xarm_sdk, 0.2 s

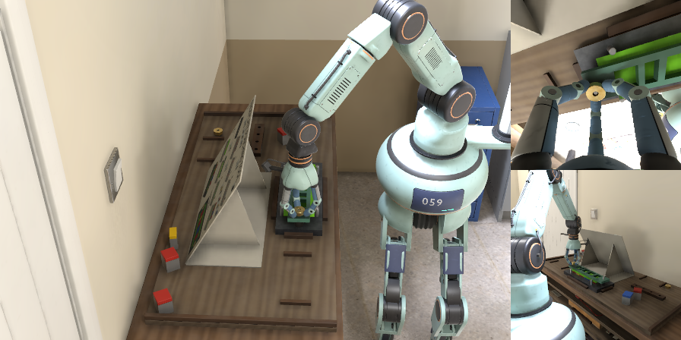R 287 -402 85, 0 -1 -100, -68 73 -1, 23, tips 0 -19 147, 17 9 146, -17 10 147. Base. Camera 1690 -371 1165, -82 -8 -56, -8 100 -3
arm.set_servo_cartesian([287.3, -402.0, 85.1, -179.4, -0.2, -137.3])
arm.set_gripper_position(135)
arm.move_thumb(0.0, -19.2, 146.9)
arm.move_index(16.9, 9.5, 146.5)
arm.move_middle(-16.7, 9.6, 146.6)
base.move(0.0, 0.0, 0.0)

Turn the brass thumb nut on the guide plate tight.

arm.set_servo_cartesian([287.7, -400.9, 85.3, -179.6, -0.2, -136.9])
arm.set_gripper_position(146)
arm.move_thumb(0.0, -21.5, 147.1)
arm.move_index(19.2, 10.1, 146.7)
arm.move_middle(-18.9, 10.7, 146.7)
base.move(-0.1, 0.0, 0.0)
